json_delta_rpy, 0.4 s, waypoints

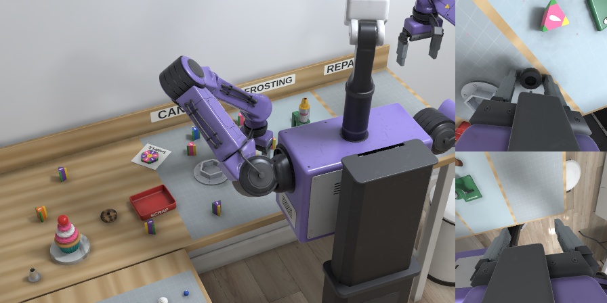R 334 -349 307, 0 0 -100, 0 -100 0, 94. L 379 127 15, 0 0 -100, -74 -68 0, 59. Base. Camera -1050 678 1377, 72 -24 -65, -33 -94 -2

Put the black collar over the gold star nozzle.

{"right": {"position": {"x": 0.0, "y": 0.0, "z": -0.1}}, "left": {"position": {"x": 0.0, "y": 0.0, "z": -0.5}, "rotation": {"roll": 0.0, "pitch": -0.1, "yaw": 0.0}, "grip": 0.34}}
